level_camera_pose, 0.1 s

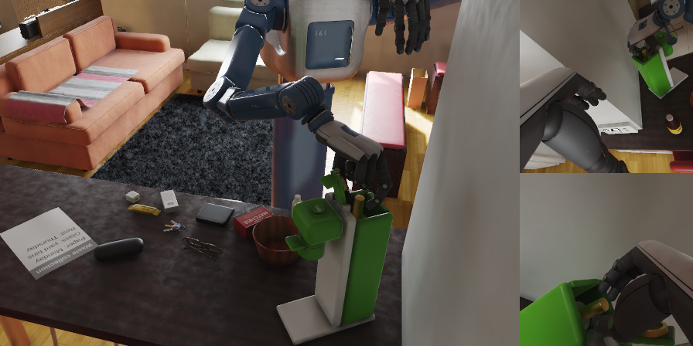R 242 642 858, 11 94 -33, 87 -25 -43, 38, tips 19 33 177, 30 95 178, 6 90 178, -14 61 79, -31 59 72. L 375 398 1295, 0 100 0, -19 0 98, 136, tips 21 16 175, 30 -149 177, 6 -149 178, -18 -150 173, -40 -147 146. Camera 1033, 0 55 83, 100 0 0
R560661465511594467587475457038t500500500i500500500m500500500r500500500l500500500 L594600574500600500481500598136t500500500i500500500m500500500r500500500l500500500

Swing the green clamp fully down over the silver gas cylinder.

R561651464511594467586475457038m501500500r500500499l501500500
